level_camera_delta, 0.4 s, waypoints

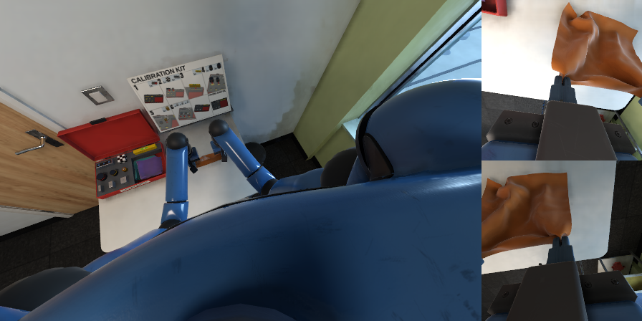R -85 762 374, 0 100 0, 93 0 38, 3. L -237 761 314, -1 100 0, 93 0 37, 3. Base. Head -22 66. Camera 942, 0 91 41, 100 0 0

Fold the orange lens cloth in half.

R515524461500500500501 L516525460500500500501 B500500500
